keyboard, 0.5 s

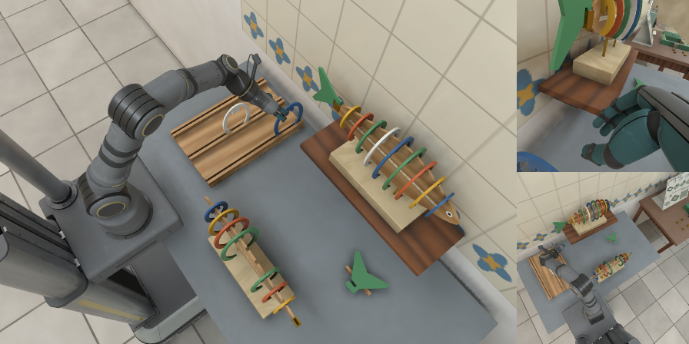R 59 923 646, 44 84 31, 59 -1 -81, 22, tips 12 22 105, 18 57 106, 4 56 106. Base. Camera 1145, -1 90 43, 100 1 0

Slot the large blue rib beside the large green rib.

> d4 f30 w21
